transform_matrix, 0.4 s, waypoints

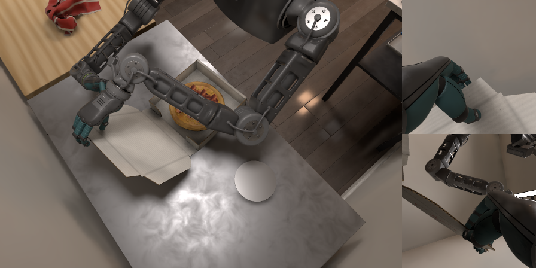R 580 -76 964, 48 88 -4, -62 37 70, 0, tips 15 41 122, 18 54 124, 4 56 124, -13 56 123. L 664 18 1066, 44 2 -90, -90 -7 -44, 50, tips 15 -14 125, 21 -79 126, 4 -80 125, -12 -80 122. Base. Camera 649 450 1782, -26 -29 -92, -74 67 0
right matrix: -0.624 -0.616 0.481 0.580 0.310 0.370 0.876 -0.076 -0.717 0.696 -0.040 0.964; gripper: 0.000; thumb: 0.015 0.041 0.122; index: 0.018 0.054 0.124; middle: 0.004 0.056 0.124; ring: -0.013 0.056 0.123
left matrix: 0.070 -0.896 0.438 0.664 -0.998 -0.066 0.024 0.018 0.007 -0.439 -0.899 1.066; gripper: 0.050; thumb: 0.015 -0.014 0.125; index: 0.021 -0.079 0.126; middle: 0.004 -0.080 0.125; ring: -0.012 -0.080 0.122
base: 0.000 0.000 0.000

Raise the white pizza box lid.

right matrix: -0.625 -0.614 0.482 0.580 0.310 0.371 0.875 -0.076 -0.716 0.696 -0.041 0.965; thumb: 0.018 0.065 0.110; index: 0.020 0.038 0.117; middle: 0.004 0.052 0.122; ring: -0.014 0.055 0.123
left matrix: 0.069 -0.786 0.614 0.649 -0.998 -0.056 0.040 0.018 0.002 -0.615 -0.788 1.054; middle: 0.004 -0.080 0.126
